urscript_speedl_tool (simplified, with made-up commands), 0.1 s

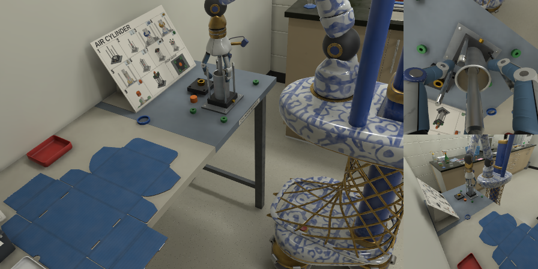R 9 639 1169, 1 100 0, -54 0 -84, 63, tips 0 -39 147, 34 20 146, -34 20 147. Base. Camera 1580, -6 61 79, 100 10 0

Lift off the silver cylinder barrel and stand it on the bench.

speedl(in_tool([0.000, 0.000, 0.000, 0.00, 0.00, 0.00]), a=5)
rq_move(158)
set_thumb([0.000, 0.012, 0.000])
set_index([-0.010, -0.005, 0.000])
set_middle([0.009, -0.005, 0.000])
set_base([0.000, 0.000, 0.00])
